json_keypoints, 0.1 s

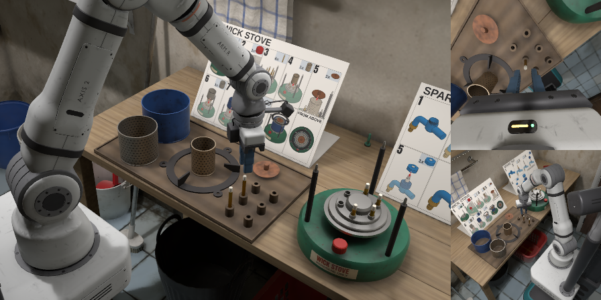R 486 -143 133, 1 -1 -100, -58 -81 0, 23. Base. Camera -295 -703 884, 63 50 -60, 64 -76 4
{"arm": {"points": [484.1, -142.0, 252.6, 498.3, -125.9, 132.6, 473.3, -160.8, 132.6]}, "base": [0.0, 0.0, 0.000]}

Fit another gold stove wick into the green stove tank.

{"arm": {"points": [484.7, -140.8, 243.9, 498.5, -124.3, 123.9, 473.6, -159.2, 123.9]}, "base": [-0.2, 0.0, 0.000]}
